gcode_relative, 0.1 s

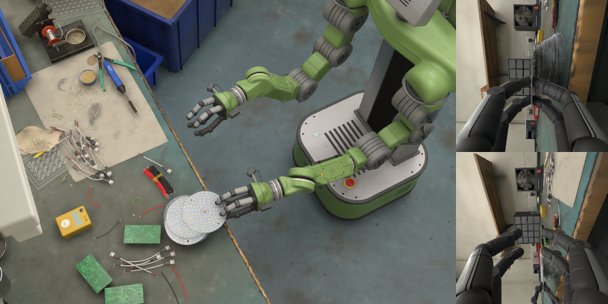R 703 -69 858, 98 18 -1, -1 0 -100, 30, tips 19 -23 147, 18 23 146, -18 23 146, -18 -23 147. L 748 200 821, 99 -12 0, 0 0 -100, 0, tips 18 5 145, 18 -6 146, -18 -6 145, -18 6 145. Camera 1050 812 2454, -22 -41 -88, -89 47 0

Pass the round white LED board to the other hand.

T1 G91 G1 X0.0 Y0.0 Z0.0 A0.0 B0.0 C0.0 S30.1
